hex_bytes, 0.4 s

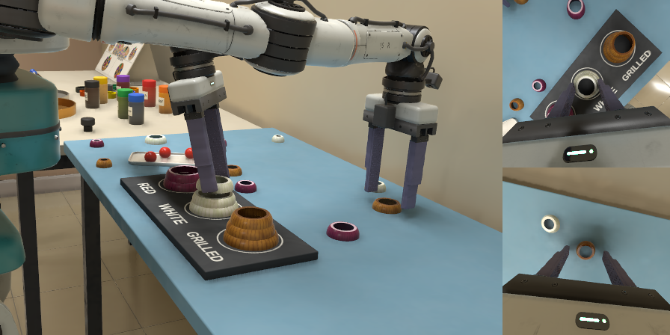R 262 330 984, 0 100 0, 50 0 -86, 83. L -42 296 908, 22 97 -6, -24 0 -97, 56. Camera 361, 2 29 96, 100 -5 0

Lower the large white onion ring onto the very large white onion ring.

8057F28748008008007C87F380383580080080090A
